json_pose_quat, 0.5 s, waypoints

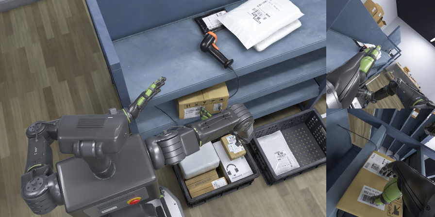R 309 -532 715, 96 -14 -24, 14 99 0, 73, tips 16 1 125, 20 89 126, 4 90 125, -12 93 121, -28 94 107. L 223 -272 1115, -48 -88 -4, -87 48 -11, 30, tips 56 -104 74, 27 -144 97, 4 -153 102, -18 -145 97, -40 -123 85. Camera -346 -106 2211, 45 -12 -89, -35 -94 -5
{"right": {"position": [0.309, -0.532, 0.715], "rotation": [0.613, 0.058, 0.786, -0.044], "gripper": 0.073, "thumb": [0.016, 0.001, 0.125], "index": [0.020, 0.089, 0.126], "middle": [0.004, 0.090, 0.125], "ring": [-0.012, 0.093, 0.121], "little": [-0.028, 0.094, 0.107]}, "left": {"position": [0.223, -0.272, 1.115], "rotation": [0.576, 0.333, -0.638, 0.387], "gripper": 0.030, "thumb": [0.056, -0.104, 0.074], "index": [0.027, -0.144, 0.097], "middle": [0.004, -0.153, 0.102], "ring": [-0.018, -0.145, 0.097], "little": [-0.040, -0.123, 0.085]}}

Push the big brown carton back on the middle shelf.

{"right": {"position": [0.317, -0.531, 0.715], "rotation": [0.615, 0.056, 0.785, -0.041], "gripper": 0.075, "thumb": [0.015, 0.003, 0.124], "index": [0.021, 0.091, 0.126], "middle": [0.004, 0.092, 0.125], "ring": [-0.012, 0.094, 0.122], "little": [-0.028, 0.095, 0.107]}, "left": {"position": [0.224, -0.272, 1.115], "index": [0.027, -0.143, 0.097], "middle": [0.004, -0.153, 0.103], "ring": [-0.018, -0.144, 0.098]}}
